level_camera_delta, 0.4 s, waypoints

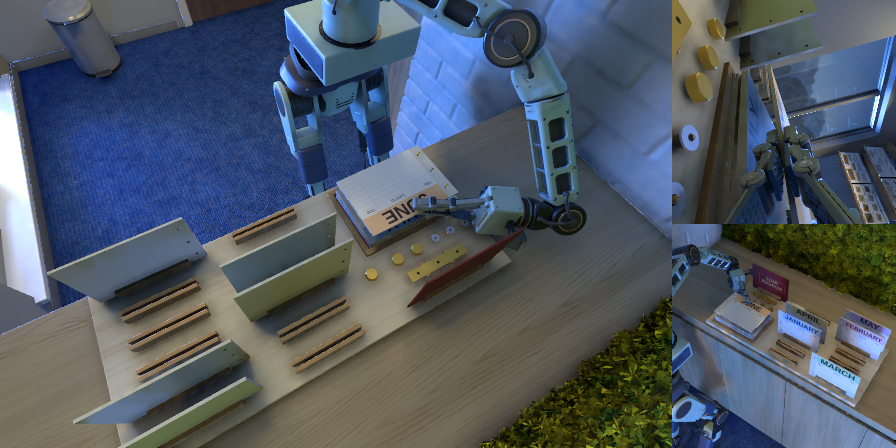R 192 606 383, -100 3 7, -3 -100 0, 3. Base. Camera 687, 2 87 49, 100 -3 0

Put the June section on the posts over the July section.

R500511500499500492515 B500500500
